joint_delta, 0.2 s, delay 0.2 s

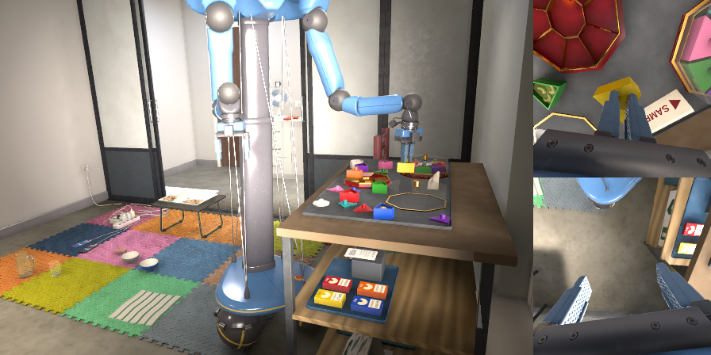R joints 12 -10 120 2 -109 20, 384 -237 1006, 2 0 -100, 51 86 1, 94. L joints 27 16 80 -1 -98 -31, 497 451 931, -5 -3 -100, 6 100 -3, 13. Torso joints 844. Base. Camera 1707 -624 1268, -90 35 -25, 37 93 -5

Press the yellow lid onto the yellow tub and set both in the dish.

R501498498500504500500 L503430602499484934487 B500500500
